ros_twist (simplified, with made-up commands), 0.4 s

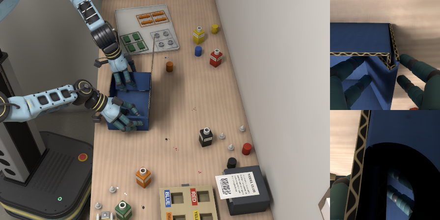R 519 -19 859, 76 19 -62, -29 96 -6, 4, tips 18 -13 131, 19 7 130, -19 6 130, -19 -15 131. L 422 164 857, 33 9 -94, -28 96 0, 49, tips 19 27 131, 19 -37 132, -19 -29 131, -19 27 131. Base. Camera 869 -771 1903, -20 61 -77, 95 31 0

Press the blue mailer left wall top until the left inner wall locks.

right_twist: {linear: {x: 0.000, y: 0.000, z: 0.000}, angular: {x: 0.00, y: 0.00, z: 0.00}}
right_gripper: {position: 0.000}
right_thumb: {thumb_x: 0.000, thumb_y: 0.000, thumb_z: 0.000}
right_index: {index_x: 0.000, index_y: 0.003, index_z: 0.001}
right_middle: {middle_x: 0.000, middle_y: 0.000, middle_z: 0.000}
right_ring: {ring_x: 0.000, ring_y: 0.000, ring_z: 0.000}
left_twist: {linear: {x: 0.019, y: 0.004, z: 0.008}, angular: {x: 0.10, y: -0.25, z: 0.00}}
left_gripper: {position: 0.028}
left_thumb: {thumb_x: 0.000, thumb_y: 0.000, thumb_z: 0.000}
left_index: {index_x: 0.000, index_y: 0.021, index_z: -0.003}
left_middle: {middle_x: 0.000, middle_y: 0.000, middle_z: 0.000}
left_ring: {ring_x: 0.000, ring_y: 0.000, ring_z: 0.000}
cmd_vel: {linear: {x: 0.000, y: 0.000}, angular: {z: 0.000}}
